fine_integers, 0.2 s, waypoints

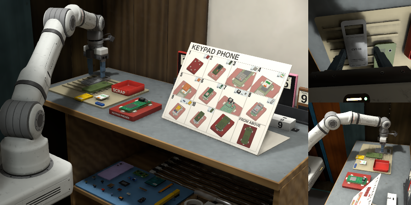R 674 317 54, 0 0 -100, -2 -100 0, 66. Camera -701 -1145 665, 72 59 -35, 64 -77 1
67402,31723,5434,31390,-245,-30,6618

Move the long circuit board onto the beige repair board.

66127,27888,6996,31382,-261,-59,5818
